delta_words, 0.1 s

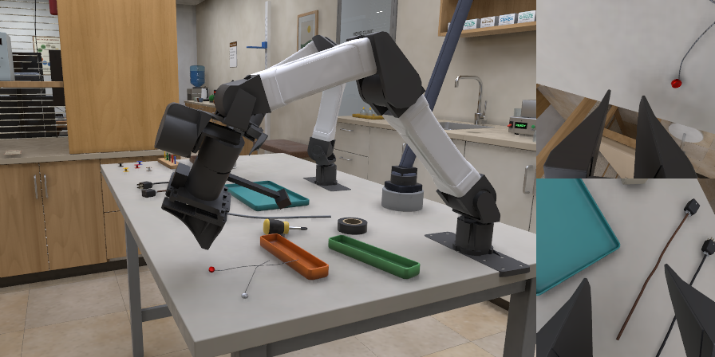R -84 186 1342, -40 73 -55, -87 -49 -2, 75. L -100 259 738, -42 85 32, 1 36 -93, 30. Camera 307, 0 21 98, 100 -1 0

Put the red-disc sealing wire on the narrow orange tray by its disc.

L right 6 down 7 near 21 tipnear 1 open 1
